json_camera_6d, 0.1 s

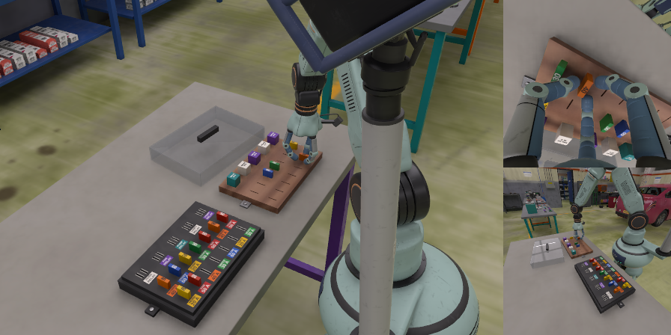R 146 -33 1443, 1 80 61, -50 52 -69, 24, tips 0 -20 147, 18 10 147, -17 10 146. Base. Camera 904, 0 -79 -62
{"arm": {"position": [0.146, -0.033, 1.443], "rotation": [0.863, 0.301, -0.405, -0.504, 0.525, -0.685], "gripper": 0.024, "thumb": [0.000, -0.020, 0.147], "index": [0.018, 0.010, 0.147], "middle": [-0.017, 0.010, 0.146]}, "base": [0.000, 0.000, 0.000]}

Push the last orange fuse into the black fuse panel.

{"arm": {"position": [0.145, -0.032, 1.444], "rotation": [0.863, 0.302, -0.404, -0.505, 0.527, -0.684], "gripper": 0.024, "thumb": [0.000, -0.020, 0.147], "index": [0.017, 0.010, 0.147], "middle": [-0.017, 0.010, 0.146]}, "base": [0.000, 0.000, 0.000]}
